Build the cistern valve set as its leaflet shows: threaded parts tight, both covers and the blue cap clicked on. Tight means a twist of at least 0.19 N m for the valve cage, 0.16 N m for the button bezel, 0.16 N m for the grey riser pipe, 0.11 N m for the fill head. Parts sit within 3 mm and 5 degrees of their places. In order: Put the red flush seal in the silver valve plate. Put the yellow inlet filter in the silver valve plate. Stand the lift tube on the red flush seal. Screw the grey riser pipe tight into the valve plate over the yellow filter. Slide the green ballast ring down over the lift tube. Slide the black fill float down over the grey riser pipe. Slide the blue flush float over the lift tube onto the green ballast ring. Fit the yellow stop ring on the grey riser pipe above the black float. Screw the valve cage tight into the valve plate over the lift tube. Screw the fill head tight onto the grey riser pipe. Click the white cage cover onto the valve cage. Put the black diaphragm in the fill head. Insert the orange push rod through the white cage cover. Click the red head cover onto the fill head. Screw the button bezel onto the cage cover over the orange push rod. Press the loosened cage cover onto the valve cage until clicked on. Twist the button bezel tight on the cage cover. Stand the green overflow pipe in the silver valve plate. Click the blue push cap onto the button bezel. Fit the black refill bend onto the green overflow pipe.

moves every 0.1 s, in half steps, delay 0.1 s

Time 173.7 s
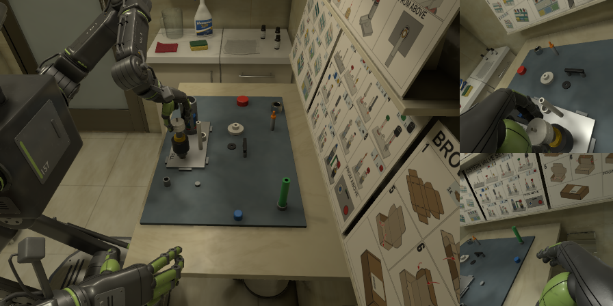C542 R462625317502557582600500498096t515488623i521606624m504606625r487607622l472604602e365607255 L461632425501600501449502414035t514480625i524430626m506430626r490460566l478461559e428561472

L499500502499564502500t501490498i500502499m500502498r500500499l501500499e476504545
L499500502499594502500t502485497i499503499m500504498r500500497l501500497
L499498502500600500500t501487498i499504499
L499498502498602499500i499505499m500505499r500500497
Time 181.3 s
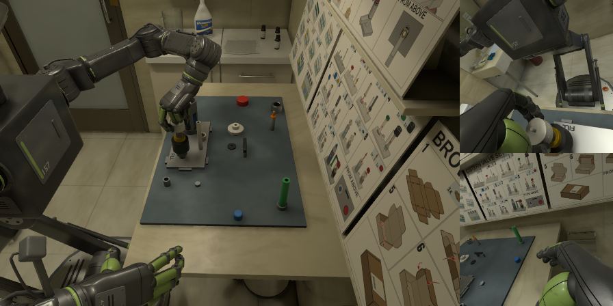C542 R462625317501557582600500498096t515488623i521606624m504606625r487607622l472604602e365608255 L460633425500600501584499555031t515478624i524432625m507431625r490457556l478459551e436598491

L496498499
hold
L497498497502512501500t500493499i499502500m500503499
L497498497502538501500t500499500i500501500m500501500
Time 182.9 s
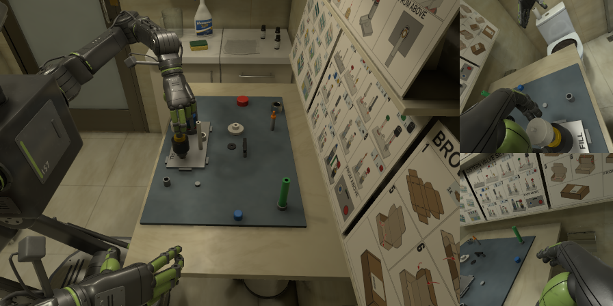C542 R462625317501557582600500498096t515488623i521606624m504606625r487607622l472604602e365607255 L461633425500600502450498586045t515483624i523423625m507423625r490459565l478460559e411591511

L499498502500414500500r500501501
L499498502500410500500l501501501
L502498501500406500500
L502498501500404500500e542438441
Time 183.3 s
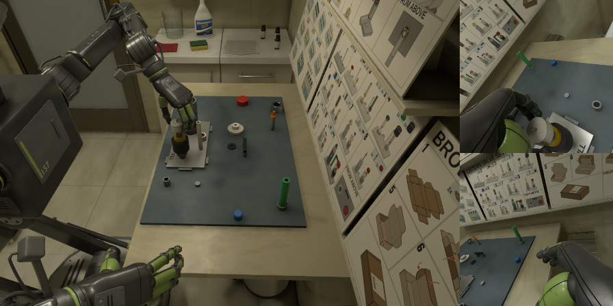C542 R462625317501557582600500498096t515488623i521606624m504606625r487607622l472604602e365607255 L461633425500600501411499545045t515483624i523423625m507423625r490460566l479461559e412585508

L502498501500400500500
L500498503501416498500
L499500502501456498500
L499500502
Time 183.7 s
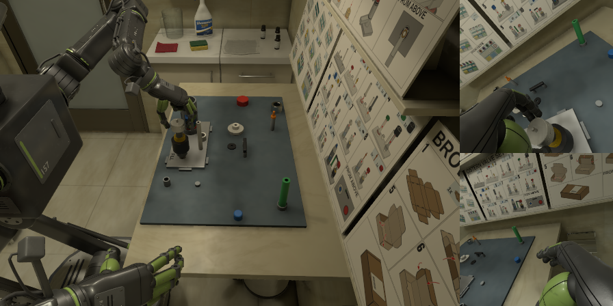C542 R462625317501557582600500498096t515488623i521606624m504606625r487607622l472604602e365607255 L461632425501600501402501478045t515483624i523423625m507423625r490460566l479461560e421573495

hold
hold
L499498502
L499498502500494500500t500496500i500505500m500505500
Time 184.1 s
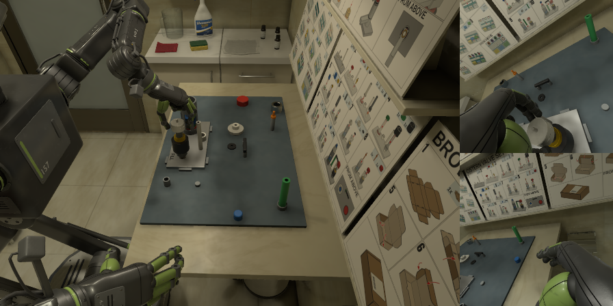C542 R462625317501557582600500498096t515488623i521606624m504606625r487607622l472604602e365607255 L461632425501600501404501473045t515483624i523423625m507423625r490460566l479461560e422572493

L499498502499460502500e514474460
L499500502499418502500t500496500i500505500m500505500
L500500500502396501500t500496500i500505500m500505500e540462406
L500498500502392501500t501501500i500505500m500505500e523452401
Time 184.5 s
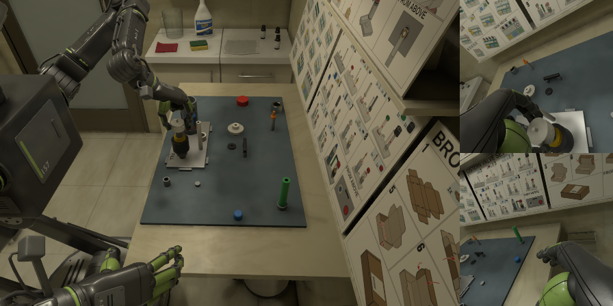C542 R462625317502557582600500498096t515488623i521606624m504606625r487607622l472604602e365607255 L461632425500600500423500437037t514480624i523429626m507428625r490460566l479461560e428566480

L500498503502392501500i500505500m500505500e505444404
L497498503501402498500t501497499i500501499m500502499e495450414
L496498502501470498500t501490499i500502499m499503498r500500498l500499498e485468462
L499498502500552500500t501486498i499503499m499504498r500500497l500500497
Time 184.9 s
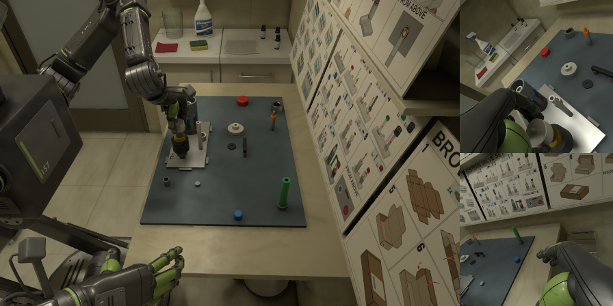C542 R462625317501557582600500498096t515488623i521606624m504606625r487607622l472604602e365607255 L461633425500600502483502401035t515480624i524431625m507430626r490460566l479461560e427556464

L497498503499592502500t500488498i499505499m500505498l501500497
L497498503500600500500i499506499m500506498r500500497l501500497
L500498503498600499500r500500497
L500498503498600499500l500500498
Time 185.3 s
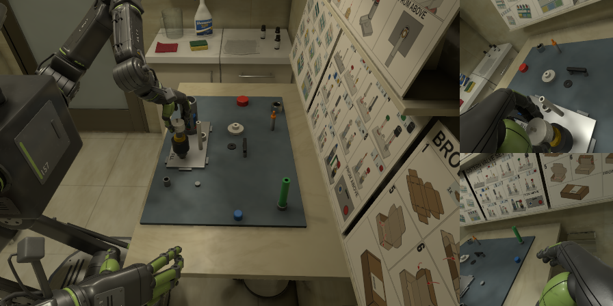C542 R462625317501557582600500498096t515488623i521606624m504606625r487607622l472604602e365607255 L461633425500600501426501432033t516478624i523431625m506430625r490460562l480461556e422560480

L499498502500600500500t499489498r500500497l500500498
L499498502501600498500e459556593
L499500502498600499500t498488498i500505499r500500497l500499498
L497498500498598499500
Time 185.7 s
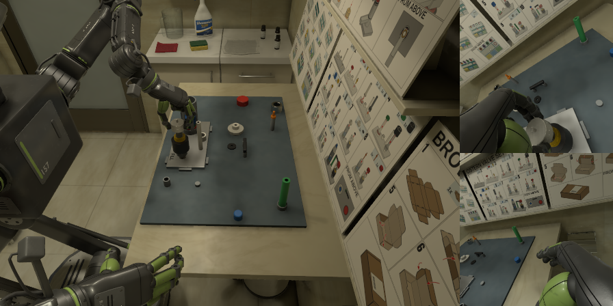C542 R462625317501557582600500498096t515488623i521606624m504606625r487607622l472604602e365607255 L461633425500600502400500500033t516479624i523431625m506430625r491460559l479461554e414572500

L499498502498594499500e465562559
L499500502498590499500r499499499l500499499
L499500502498586499500
L500498500498584499500e507552516
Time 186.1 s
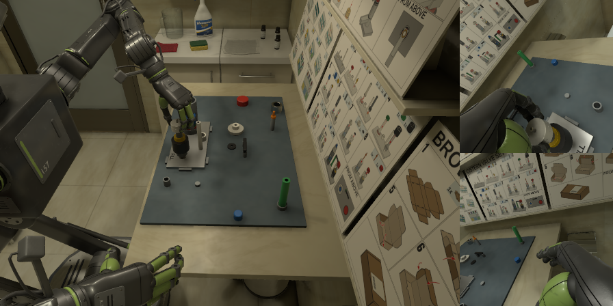C542 R462625317502557582600500498096t515488623i521606624m504606625r487607622l472604602e365607255 L461633424500600502423499564032t514478624i524432625m506430625r490460558l479459552e409584510

L502498501500586500500r500499499l500499499e526560506
L500500503500590500500
L499500502499594502500
L500500500499596502500t501489498r500498499
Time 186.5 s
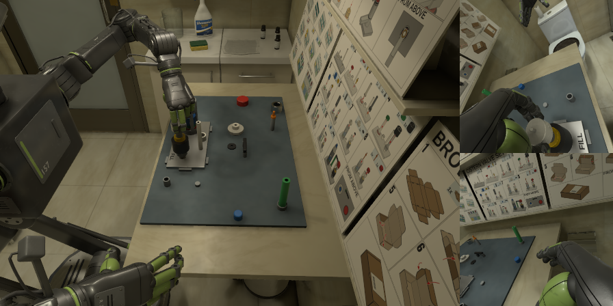C542 R462625317502557582600500498096t515488623i521606624m504606625r487607622l472604602e365607255 L460633425500600502479498598032t514478624i524432625m506430625r490459557l478458551e416594508

L500500500500598500500
L498498499500600500500
L498498499499600502500e565502439
L498500499499600502500
